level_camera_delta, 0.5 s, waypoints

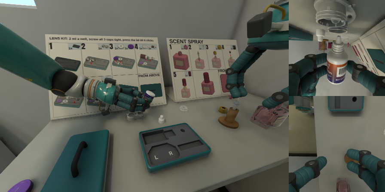R 228 86 181, 0 100 -1, -30 1 95, 32, tips 0 -25 145, 12 24 147, -12 24 147. L 3 150 283, 96 27 11, -11 0 99, 26, tips 0 22 145, 12 -21 146, -12 -21 147. Base. Head -14 26. Camera 216, 0 44 90, 100 0 0

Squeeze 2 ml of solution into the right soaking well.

R500500500500500500501t500499500i500500500m500500500 L500500500500500500485t500487496i500511496m500509498 E500499
